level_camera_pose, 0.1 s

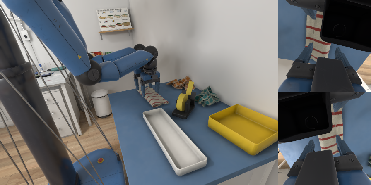R 30 346 733, -6 99 11, 93 1 36, 74. L -4 346 823, 3 99 -12, -94 -2 -35, 77. Base. Camera 397, -4 42 91, 100 10 0
R508586433494599511593501536074 L499587456503599488406498465077 B500500500

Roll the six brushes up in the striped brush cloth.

R507588433495599513593500536074 L499588455504599487406500465077
